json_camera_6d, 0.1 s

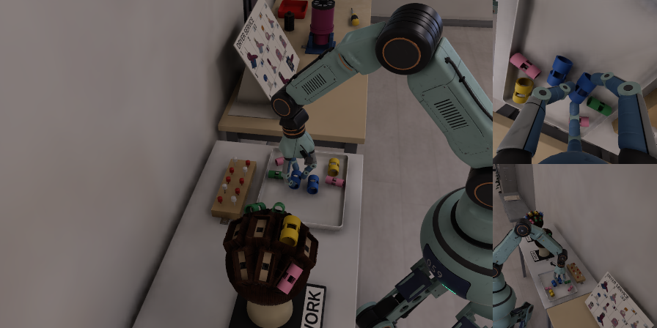R 154 30 1258, 18 76 62, -96 -1 29, 37, tips 0 -8 147, 32 18 147, -31 17 147. Base. Camera 867, -5 -75 -65
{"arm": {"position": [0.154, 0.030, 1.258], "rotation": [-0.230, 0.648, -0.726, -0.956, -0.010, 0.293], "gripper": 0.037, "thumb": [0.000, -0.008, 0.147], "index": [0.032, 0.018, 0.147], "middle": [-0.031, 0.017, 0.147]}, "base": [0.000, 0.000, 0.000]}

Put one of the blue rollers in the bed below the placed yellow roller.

{"arm": {"position": [0.154, 0.014, 1.234], "rotation": [-0.229, 0.653, -0.722, -0.961, -0.034, 0.275], "gripper": 0.022, "thumb": [0.000, -0.007, 0.146], "index": [0.028, 0.018, 0.146], "middle": [-0.027, 0.016, 0.146]}, "base": [0.000, 0.000, 0.000]}
